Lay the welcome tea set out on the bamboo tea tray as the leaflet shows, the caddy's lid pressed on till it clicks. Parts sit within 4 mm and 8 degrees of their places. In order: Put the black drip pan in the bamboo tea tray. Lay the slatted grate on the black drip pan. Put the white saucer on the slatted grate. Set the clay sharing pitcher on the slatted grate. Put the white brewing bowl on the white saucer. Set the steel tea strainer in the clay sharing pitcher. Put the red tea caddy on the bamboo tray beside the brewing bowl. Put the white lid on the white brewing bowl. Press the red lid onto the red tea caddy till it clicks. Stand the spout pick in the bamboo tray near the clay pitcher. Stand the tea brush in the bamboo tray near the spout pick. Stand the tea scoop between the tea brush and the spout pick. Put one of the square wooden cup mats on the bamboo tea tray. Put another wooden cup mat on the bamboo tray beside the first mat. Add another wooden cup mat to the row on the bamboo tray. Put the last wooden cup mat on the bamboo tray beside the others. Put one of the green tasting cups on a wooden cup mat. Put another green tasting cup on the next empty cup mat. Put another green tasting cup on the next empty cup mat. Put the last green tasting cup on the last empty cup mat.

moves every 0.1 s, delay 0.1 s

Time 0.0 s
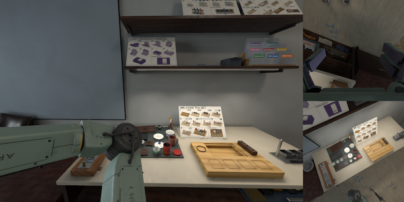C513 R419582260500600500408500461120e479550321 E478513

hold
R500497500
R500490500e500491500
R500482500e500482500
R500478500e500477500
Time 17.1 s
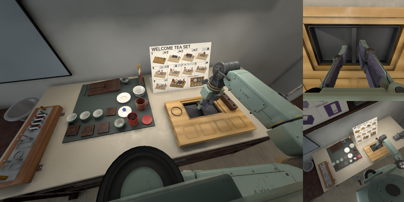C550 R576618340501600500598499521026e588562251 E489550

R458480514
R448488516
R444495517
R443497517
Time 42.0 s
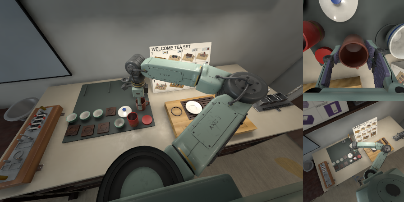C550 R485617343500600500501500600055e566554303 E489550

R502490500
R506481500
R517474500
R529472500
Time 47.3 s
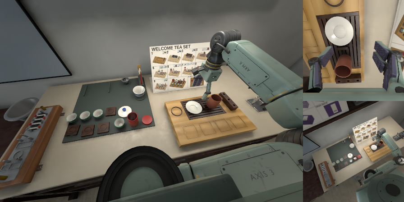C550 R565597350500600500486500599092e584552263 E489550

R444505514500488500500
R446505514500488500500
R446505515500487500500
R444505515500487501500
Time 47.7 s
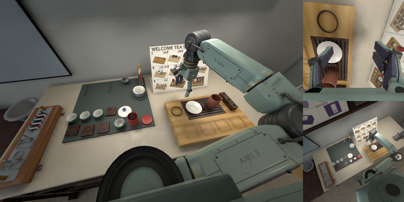C550 R542599355501600500470500595092e581552275 E489550

R446505514500488501500
R445505514500488501500
R445505514500488500500
R445505515501488500500
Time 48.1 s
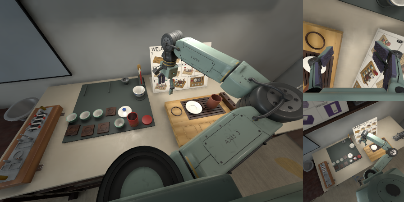C550 R519601361500600499453501588092e574552291 E489550

R446505515501489500500
R445505515501490501500
R447506514500491501500
R451509512500493501500
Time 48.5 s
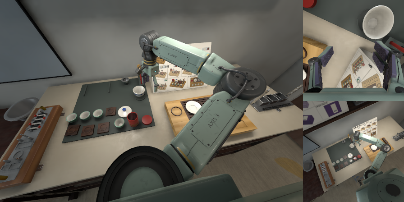C550 R497603367500600500440500580092e562552306 E489550

R462511510500495500500
R476513506501497500500
R489511503
R496507501501499501500
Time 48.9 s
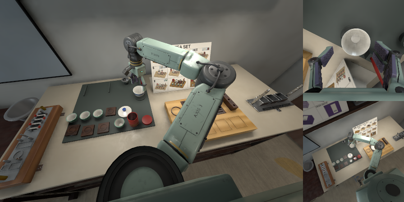C550 R481607371501600499434501575092e552553316 E489550

R500502500
hold
hold
hold
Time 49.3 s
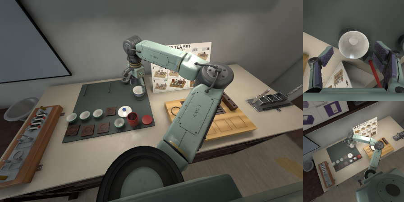C550 R480609371500600500433500574092e552554317 E489550

R500507501
R500514501
R500518501
R500519500
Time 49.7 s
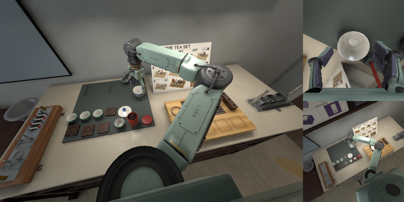C550 R480613372500600500433500574092e552556317 E489550

R500516500
R500512500
R500506500
hold
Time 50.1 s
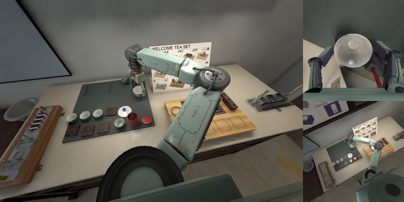C550 R480619372500600500433500574092e552559317 E489550

hold
R500500500500500500480
hold
hold
hold
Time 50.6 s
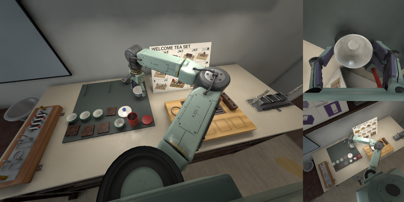C550 R480619372500600500433500574087e552559317 E489550

hold
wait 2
R500500500500500500494
hold
hold
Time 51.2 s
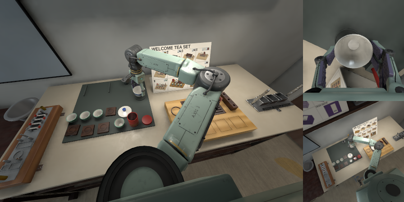C550 R480619372500600500433500574077e552559317 E489550

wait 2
R503491499
R507482497
R520476492
R533478486
R543483482
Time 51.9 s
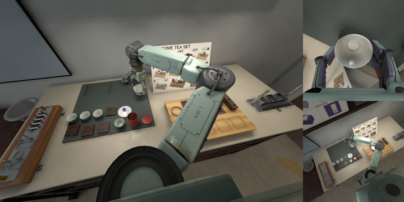C550 R483613370500600500433500574077e555556315 E489550

R548488480
R550492479
R551493478
R551494478
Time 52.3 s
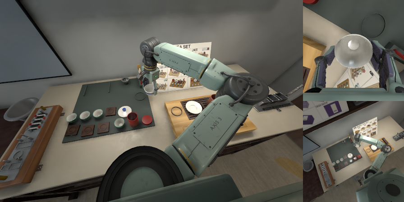C550 R502607362499600501433499574077e568554300 E489550

R551493478
R551493478
R550493478
R550494478
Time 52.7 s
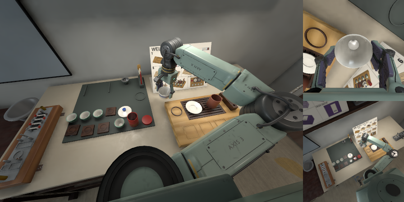C550 R523605353500600501433499574077e579555282 E489550

R551494478
R552494478
R550494479e506492459
R547497480e502484460
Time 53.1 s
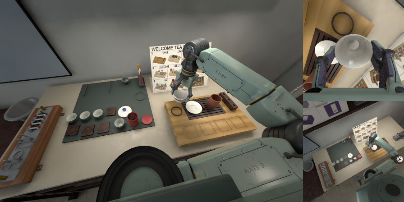C550 R544602345499600501433499574077e585558265 E489550

R541500482e501490468
R531506487
R518509493
R507508497
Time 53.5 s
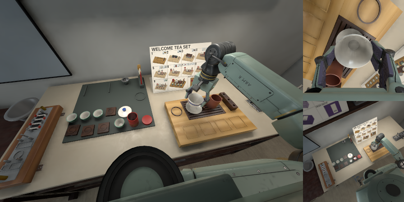C550 R561602338499600500433499574077e586555251 E489550

hold
hold
hold
R499506501
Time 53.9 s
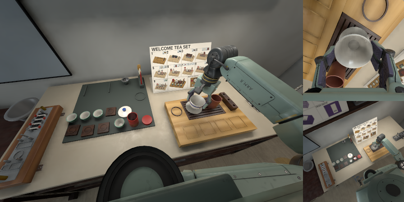C550 R563604337500600500433500574077e587556250 E489550

R499513501
R499515501
R500510501
R500505500
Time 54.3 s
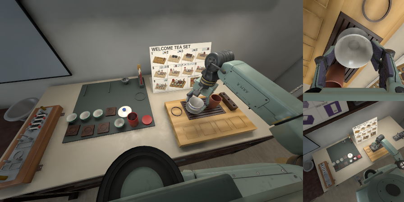C550 R563609337500600500433500574077e587558250 E489550

hold
hold
R500501500500500500510
hold
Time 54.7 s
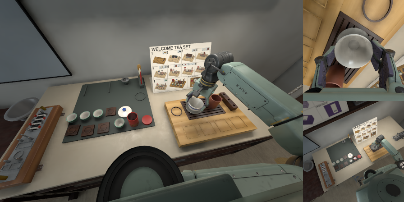C550 R563610337500600500433500574077e587559250 E489550

hold
hold
hold
hold
R500494500
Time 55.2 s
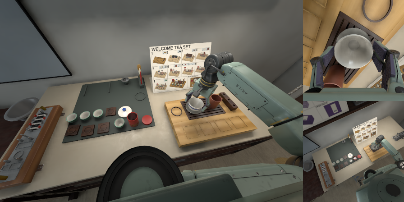C550 R563610337500600500433500574087e587559250 E489550

R500483500
R496475501
R488475502
R474482505
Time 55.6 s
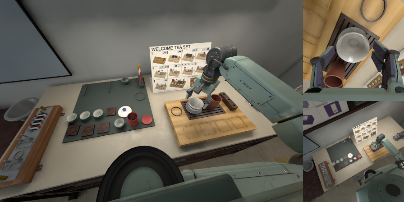C550 R562603337500600501433499574087e587556251 E489550

R460490508499501500500
R449496511499502500484
R446500513500502500500
R444502515500502500500
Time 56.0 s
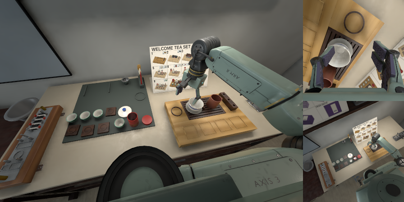C550 R545599341500600500434500576086e585551259 E489550

R443503518500502501500
R444502520500502501500e483488543
R446502522500503501500
R446501524501503500500
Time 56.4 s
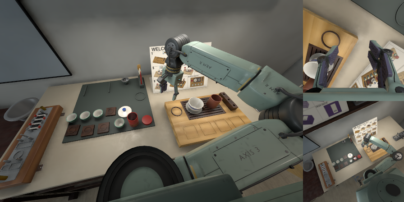C550 R522600348500600499437501577071e579547275 E489550

R448502525501502500500
R449502528501502501500
R450502529500503501500e471513550
R451502531e468515548
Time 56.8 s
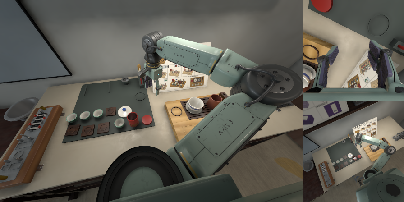C550 R501601358500600500440500580071e568544295 E489550

R451503533501502500500e463510545
R453503536501503500500e458502540
R455502536501503500500
R457502538501502500500
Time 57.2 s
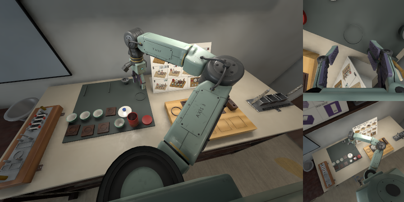C550 R481602372500600499443501582071e553548313 E489550

R458502539501502500500
R459502541501502501500
R461504542501502501500
R464508542501502500500
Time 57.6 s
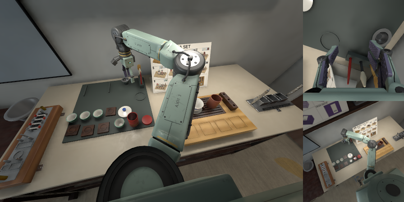C550 R463602388500600499445501584071e532549326 E489550

R469514539e448509516
R477518530502501500500e461509511
R488520518
R497516508
